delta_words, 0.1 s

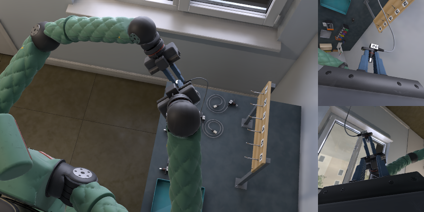R 79 960 471, -4 67 74, -83 39 -39, 29. L 98 1060 546, 58 65 -49, 81 -51 28, 14. Camera 1791, 3 92 39, 100 -3 0

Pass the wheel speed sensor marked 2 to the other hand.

R right 1 down 20 away 24 tipleft 1 L left 19 up 22 away 6 tipnear 6 ccw 3 tipleft 4 close 14
